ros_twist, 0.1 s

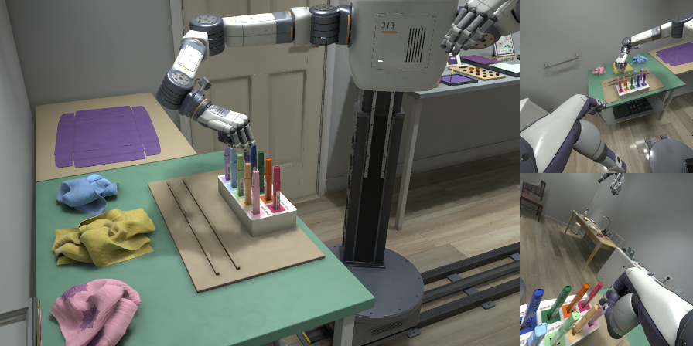R 491 -408 998, 1 34 -94, 28 90 33, 0, tips 21 44 80, 18 47 124, 6 43 74, -10 40 66, -22 39 59. L 401 79 1254, -31 -16 -94, -60 80 6, 96, tips 15 12 123, 21 -106 124, 4 -106 125, -13 -107 122, -28 -104 102. Base. Camera 1503 -284 1456, -89 -8 -45, -9 100 0

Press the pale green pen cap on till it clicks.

right_twist: {linear: {x: -0.101, y: -0.049, z: -0.009}, angular: {x: 0.00, y: 0.00, z: 0.00}}
right_gripper: {position: 0.000}
right_thumb: {thumb_x: 0.000, thumb_y: 0.000, thumb_z: 0.000}
right_index: {index_x: 0.000, index_y: 0.000, index_z: 0.000}
right_middle: {middle_x: 0.000, middle_y: 0.000, middle_z: 0.000}
right_ring: {ring_x: 0.000, ring_y: 0.000, ring_z: 0.000}
right_little: {little_x: 0.000, little_y: 0.000, little_z: 0.000}
left_twist: {linear: {x: 0.000, y: 0.000, z: 0.000}, angular: {x: 0.00, y: 0.00, z: 0.00}}
left_gripper: {position: 0.096}
left_thumb: {thumb_x: 0.000, thumb_y: 0.000, thumb_z: 0.000}
left_index: {index_x: 0.000, index_y: 0.000, index_z: 0.000}
left_middle: {middle_x: 0.000, middle_y: 0.000, middle_z: 0.000}
left_ring: {ring_x: 0.000, ring_y: 0.000, ring_z: 0.000}
left_little: {little_x: 0.000, little_y: 0.000, little_z: 0.000}
cmd_vel: {linear: {x: 0.000, y: 0.000}, angular: {z: 0.00}}
